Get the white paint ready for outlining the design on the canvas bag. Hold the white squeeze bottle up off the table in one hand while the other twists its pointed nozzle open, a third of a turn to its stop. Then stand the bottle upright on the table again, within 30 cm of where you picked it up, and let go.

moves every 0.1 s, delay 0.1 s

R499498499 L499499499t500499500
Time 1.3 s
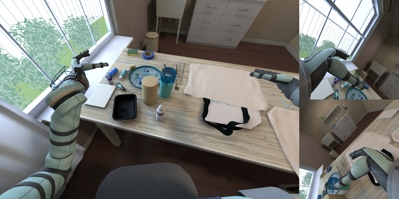C553 R588561322433519571572539557081t513490603i518589604m503590605e633555212 L451563345554518582582514444080t513510603i518411604m503411605e421617257

R497498501501498499500 L503504498498501501500t500494501i500506501m500506500
R494498504503496496500 L510512497496502502500t500492501i500511501m500512500
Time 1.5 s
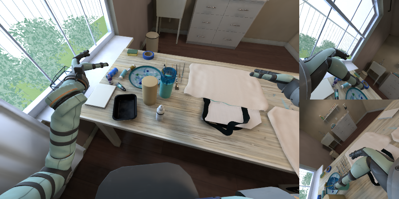C553 R587561322432519571571538559081t513490603i518589604m503590605e633555213 L452564345554519582581513443080t513508604i518413605m503412605e422617256

R490499507505493493500 L518522496493504504500t500492501i500512501m500512500
R486499509507490492500 L525531494490506505500t500494500i500504500m500505500e504505491
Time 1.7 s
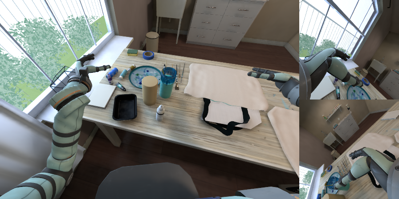C553 R585561324429520568570532563081t513490603i518589604m503590605e633555215 L456569345556525579579513440068t513503605i518422606m503421605e423618255

R484500510508489490500 L529536490489507506500t500495500i500503500m500503500e504505489
R482501509508488489500 L531537487490507506500t500499500i500499500m500501500e505506487
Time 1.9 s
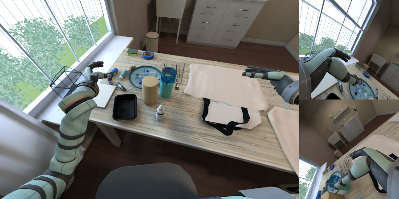C553 R582561326425522563567523571081t513490603i518589604m503590605e634555218 L463578343558534574576511436064t513499605i518423606m503422605e424619252

R480501508508488489500 L531538486490508506500t500490501i500507500m500505500
R480501508509488488500 L531539484490508505500t500498500i500501500m500501500
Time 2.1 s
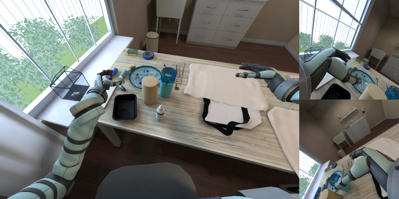C553 R578562328422525557561513578081t513490603i518589604m503590605e635554222 L470587339560542568571510431060t513497605i518424606m504424605e425620249

R479502507509489488500 L531538483492508504500t500491500i500505500m500503500e504505485
R478503506509489488500 L531537482493509504500t500503500i500498500m500499500e500504486
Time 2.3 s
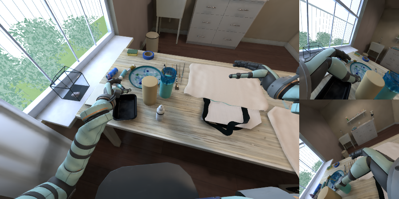C553 R573563330420529552555502584081t513490603i518589604m503590605e635554226 L477596336562548562567508426055t513494605i518427606m504425605e426622246

R478503505509489488500 L531538481493509504500t500503500e500504486
R478503505509490488500 L531538480494509503500e501503486
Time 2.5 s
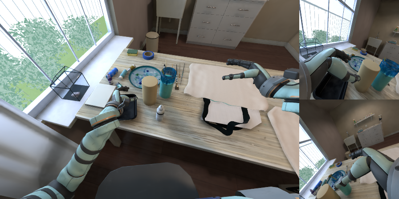C553 R568564332418533547547492588081t513490603i518589604m503590605e635554230 L484605331565553555562506422057t513495605i518426606m504425605e427623243

R478504504510490488500 L530538481495509501500e500503487
R477505503510490487500 L529538482496508501500e499502489
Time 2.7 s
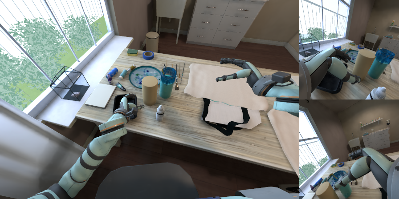C553 R564566333418537544539481590081t513490603i518589604m503590605e635556235 L491614327567556549557504418058t513496605i518425606m504425605e427623240

R478505502509491488500 L526535485497507500500e499501493
R480504501508492489500 L520530490498506499500
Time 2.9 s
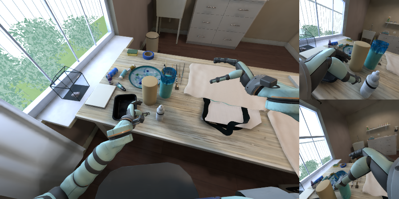C553 R559567333419542541531471591081t513490603i518589604m503590605e635557239 L498622324569557544552502415059t513496605i518425606m504425605e427624238

R484503500507493491500 L514523495498505499500
R487502500506495494500 L508515498499504500500
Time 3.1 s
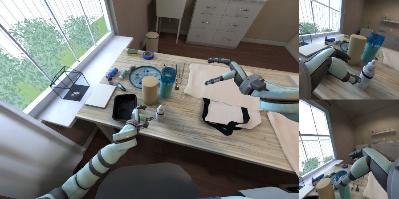C553 R555569334420545539523464590081t513490603i518589604m503590605e635557242 L501628322571557541549501413059t513496605i518425606m504425605e427624237

R492501499504497496500 L504507500
hold
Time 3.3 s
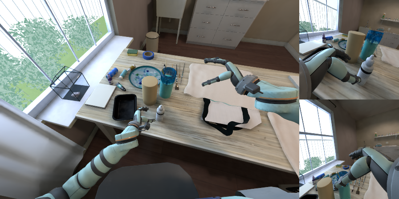C553 R554569334420546539521461590081t513490603i518589604m503590605e634558243 L502630322572557539548501412059t513496605i518425606m504425605e427624237

hold
hold
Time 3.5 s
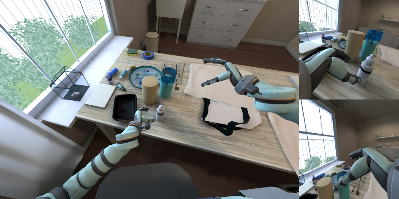C553 R554569334421547538520460589081t513490603i518589604m503590605e634558243 L502630323572557539547501412059t513496605i518425606m504425605e427624238

L499499499
R499498499 L499499499
R498497498
hold
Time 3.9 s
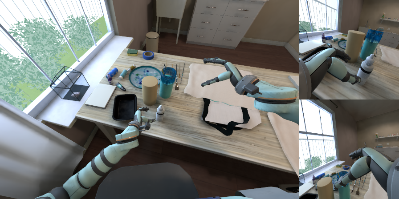C553 R554569334420547538520460590081t513490603i518589604m503590605e634558243 L502630323572557539547501412059t513496605i518425606m504425605e427624238

hold
R499498499 L500499500
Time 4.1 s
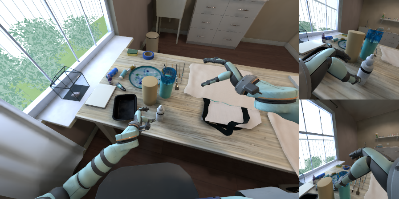C553 R553569334420547538520460590081t513490603i518589604m503590605e634558243 L502630323572557539547501412059t513496605i518425606m504425605e427624238

L503505503
L508512506499500499500
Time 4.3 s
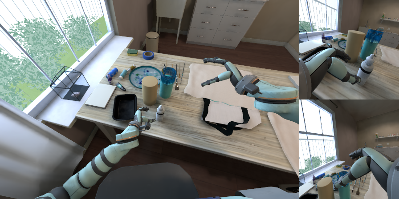C553 R553569334420547538520460590081t513490603i518589604m503590605e634558243 L503631323572557539547501412059t513496605i518425606m504425605e428624238

L513517509e510500511
L517519512
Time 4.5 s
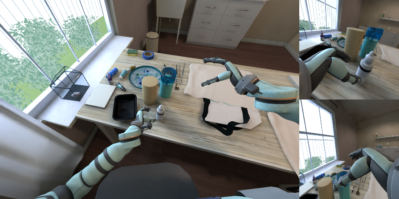C553 R553569334420547538520460590081t513490603i518589604m503590605e634558243 L506635325572557539547499412059t513496605i518425606m504425605e430624240

L518518511
L517514509
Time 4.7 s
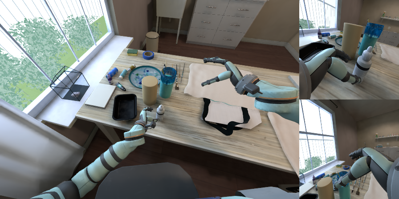C553 R553569334420547538520460590081t513490603i518589604m503590605e634558243 L509639328572557539547499412059t513496605i518425606m504425605e432623242

L513510506
L509507504
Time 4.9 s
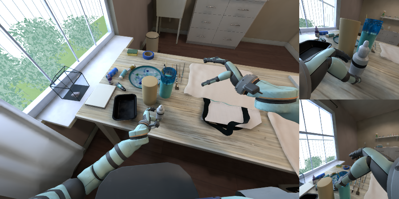C553 R553569333420547538520460590081t513490603i518589604m503590605e634558243 L514642330572557539547499412059t513496605i518425606m504425605e437623244

L505504503
L503501501
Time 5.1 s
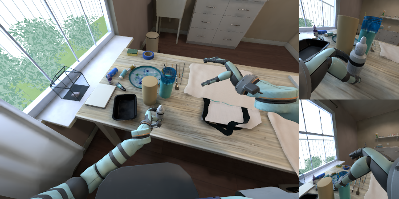C553 R553569333420547538520460590081t513490603i518589604m503590605e634558243 L515644331572557539547499412059t513496605i518425606m504425605e438623245

L501500500
hold
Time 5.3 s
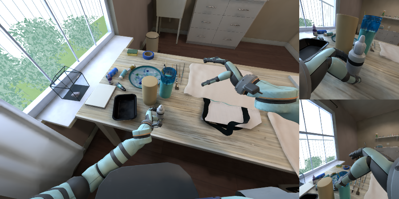C553 R553569333420547538520460590081t513490603i518589604m503590605e634558243 L516644331572557539547499412059t513496605i518425606m504425605e439623245

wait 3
L499498499
L498497498
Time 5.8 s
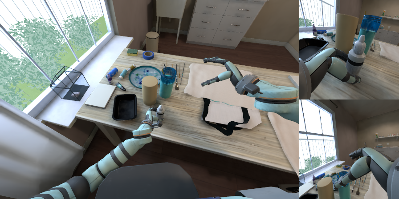C553 R553569334420547538520460590081t513490603i518589604m503590605e634558243 L516644331572557539547499412059t513496605i518425606m504425605e439623245

hold
L499498499
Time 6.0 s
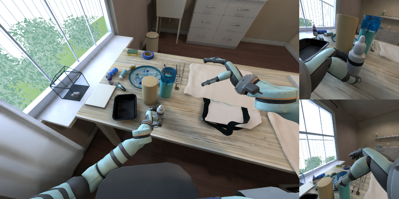C553 R553569334420547538520460590081t513490603i518589604m503590605e634558243 L515644331572557539547499412059t513496605i518425606m504425605e439623245

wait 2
L500499500t500497500i500503500m500505500
hold
L500498500i500503500m500505500
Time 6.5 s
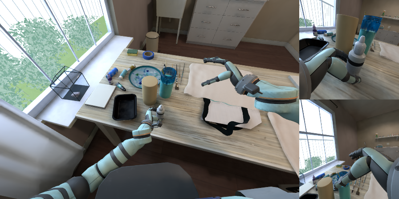C553 R553569334420547538520460590081t513490603i518589604m503590605e634558243 L515644331572557539547499412056t513495605i518426606m504427605e439623245

Lt500497500i500503500m500505500
Li500503500m500505500
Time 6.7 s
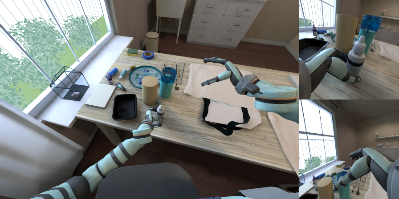C553 R553569334420547538520460590081t513490603i518589604m503590605e634558243 L516644331572557539547499412053t513494605i518428606m504429605e439623245

Lt500497500i500504500m500505500
Lt500497500i500504500m500505500
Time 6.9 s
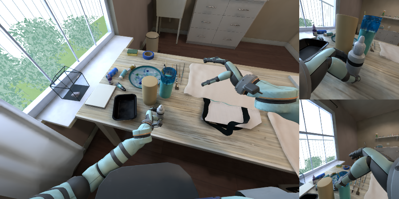C553 R553569334420547538520460590081t513490603i518589604m503590605e634558243 L516644331572557539547499412048t513492605i518430606m504433605e439623245

Li500504500m500505500
Lt500497500i500505500m500505500
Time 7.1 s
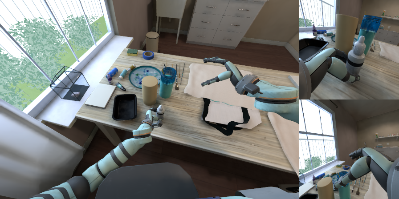C553 R553569334420547538520460590081t513490603i518589604m503590605e634558243 L516644331572557539547499412043t513490605i518433606m504436605e439623245

Lt500497500i500505500m500505500
Lt500500499i500506500m500501500
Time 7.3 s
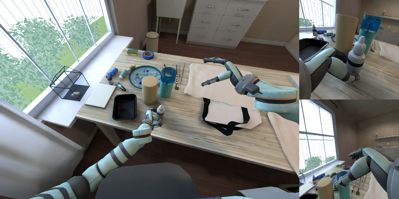C553 R553569333420547538520460590081t513490603i518589604m503590605e634558243 L516644331572557539547499412040t513490605i518436606m504438606e439623245

Li500506500m500499500
Li500507500
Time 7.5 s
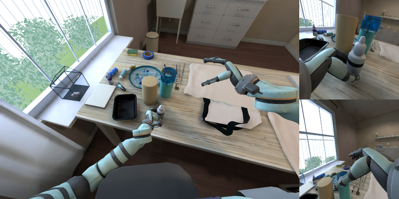C553 R553569334420547538520460590081t513490603i518589604m503590605e634558243 L516644331572557539547499412039t513490605i518439606m504439606e439623245

Lt500497500i500502499m500502499
Lt500491500i500504499m500504499
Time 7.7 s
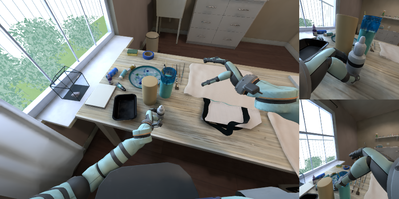C553 R553569334420547538520460590081t513490603i518589604m503590605e634558243 L516644331572557539547499412039t513491604i518441606m504438606e439623245

Lt501484499i500507498m500505499
Lt501483498i500510498m500505499
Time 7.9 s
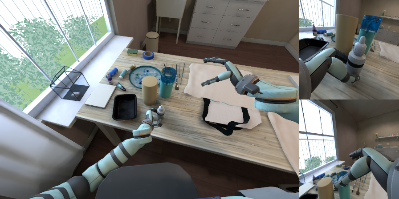C553 R553569333420547538520460590081t513490603i518589604m503590605e634558243 L516644331572557539547499412037t513490604i518441606m504440605e439623245

Li499511497
Lt501483497i499512497m500507498
